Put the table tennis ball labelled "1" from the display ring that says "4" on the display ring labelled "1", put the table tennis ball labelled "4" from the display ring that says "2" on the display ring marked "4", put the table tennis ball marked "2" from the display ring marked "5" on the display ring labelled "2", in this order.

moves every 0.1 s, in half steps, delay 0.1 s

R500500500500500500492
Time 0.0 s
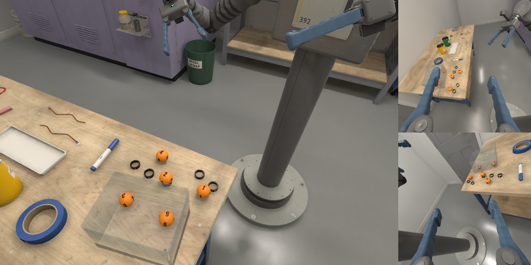C546 R489594446528551419407537491124e515612548 L549557377416551517538533586124e660576332

R501504486500502502500
R506510464503504504483
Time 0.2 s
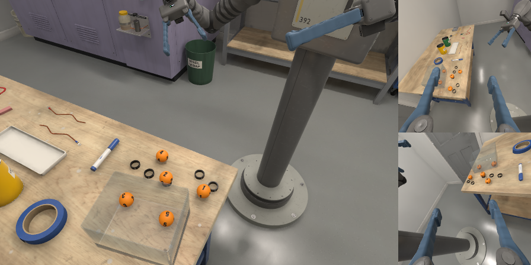C546 R489594446528552419407537491124e515612548 L549557377416551517538533586124e660576332

R508520433505506505500
R510528409507508507479
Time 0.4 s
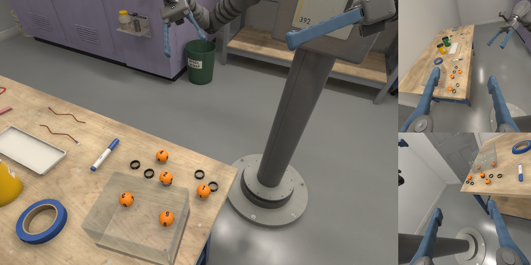C546 R490595442526553419407536493110e515612547 L549557377416551517538533586124e660576332

R513534392510510510500
R514536384510512512492e448502438
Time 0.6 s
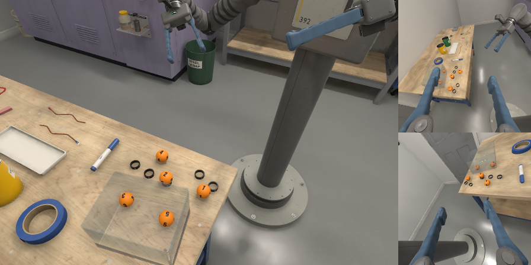C546 R491598434523555420406534496098e512612544 L549557377416551517538533586124e660576332

R515538381510514512500e447504428
R515538381508514511491e447506418
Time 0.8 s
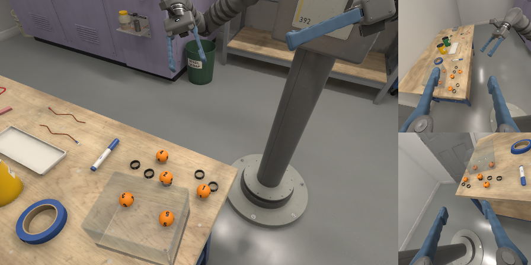C546 R492602423519559421405530500091e506612539 L549557377416551517538533586124e660576332

R515540381508514511500e449504409
R515542381508512511491e455508398
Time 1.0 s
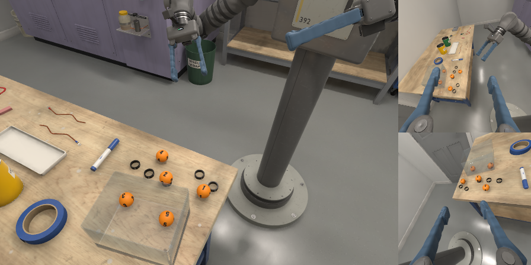C546 R493604415515561422404528504082e502612532 L549557377416551517538533586124e660575332

R515544379510512512500e462512389
R515544381510512512491e473514381
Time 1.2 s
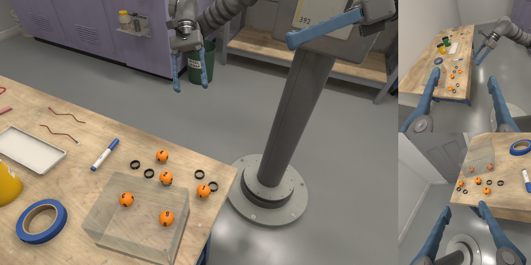C546 R494608405510564424403525508073e497613523 L549557377416551517538533586124e660575332

R515546381510514512500e473502383
R515548381510514510500e467484392
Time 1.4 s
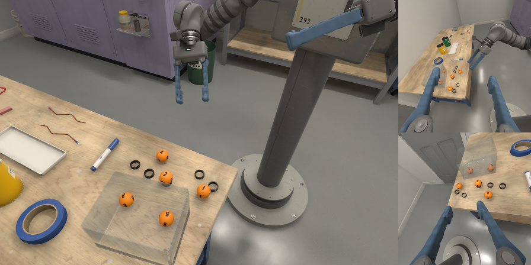C546 R496613391504568426403520514064e494614512 L549557377416551517538533586124e660575332

R516550383508512511500e461468397
R516550387508512511500e444434402
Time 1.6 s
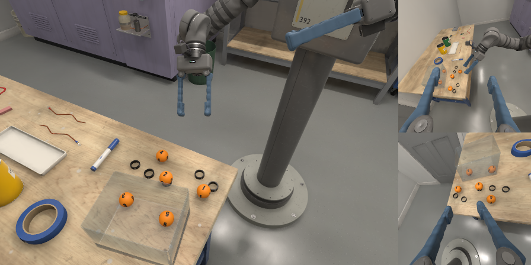C546 R497616383500569428403517517064e491613502 L549557377416551517538533586124e660575332

R515552390508512511500e430400401
R512556394510512510500e428376393
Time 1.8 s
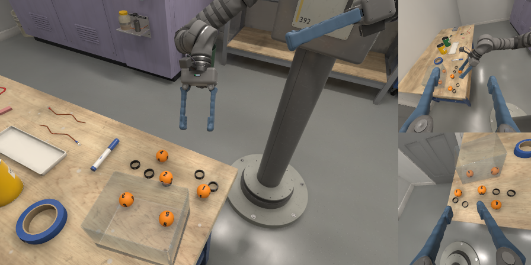C546 R499621373495571430403514521064e487609493 L549557377416551517538533586124e660575332

R510562397510512510500e446376382
R508566399510512510500e473390371
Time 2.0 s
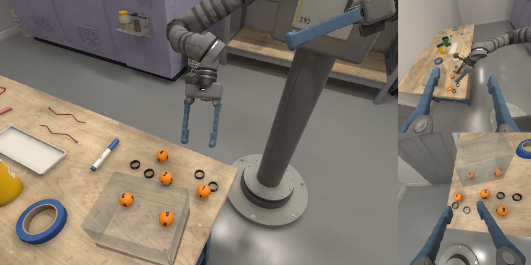C546 R501627361489574433404509526064e480598484 L549557377416551517538533586124e660575332

R506566408510512510500e498414376
R505558424508508509500e512442396
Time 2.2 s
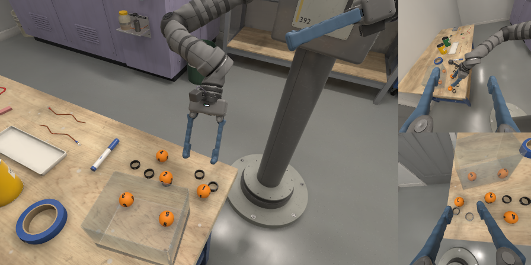C546 R502633352484575436405505530064e477588472 L549557377416551517538533586124e660575332

R503542449505506507500e515466426
R501522473
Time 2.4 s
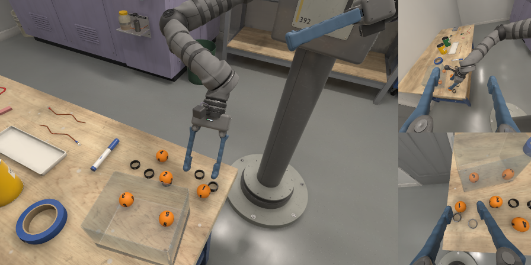C546 R502638345480576438405501532064e478582462 L549557377416551517538533586124e660575332

R502508489
hold
